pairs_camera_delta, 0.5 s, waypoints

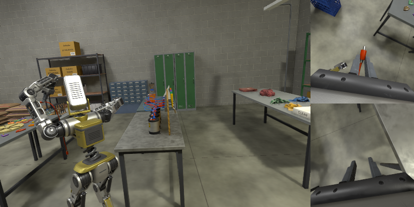R -583 256 1863, 16 73 66, 98 -3 -20, 36. L -925 -23 1495, -43 90 11, -16 -19 97, 15. Base. Camera 1500, -7 -97 -21

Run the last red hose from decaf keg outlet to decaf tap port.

R: position x=+0 y=+0 z=+0 | L: position x=+0 y=+0 z=+0 grip=-15 | base forward=+11 left=+0 turn_left=-0.9
